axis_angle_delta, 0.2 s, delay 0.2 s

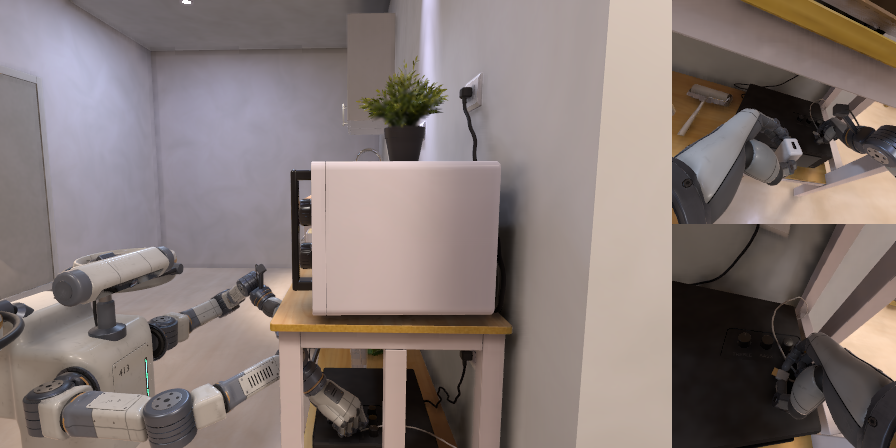R 616 22 489, 8 28 -96, 96 -29 0, 8, tips 17 28 108, 18 58 110, 6 45 63, -10 43 56, -22 42 51. L 444 169 631, 28 -75 -60, -90 -42 12, 24, tips 15 -26 124, 23 -65 125, 6 -65 125, -10 -43 56, -22 -42 51. Camera 720 -820 1067, -15 98 -12, 99 15 0

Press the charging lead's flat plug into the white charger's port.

right position: 0.0 0.0 0.0; rotation: -0.17 0.98 -0.05 0.2; gripper: 1.4; thumb: 0.1 -0.2 -0.1; index: -0.1 0.9 -0.1; middle: 0.0 -0.1 0.8; ring: 0.0 -0.2 0.5; little: 0.1 -0.2 0.6
left position: 0.0 0.0 0.0; gripper: 0.9; thumb: 0.4 -2.9 -1.0; index: -0.2 1.6 -0.6; middle: 0.0 1.5 -0.6; ring: 0.0 0.0 0.0; little: 0.0 0.0 0.0
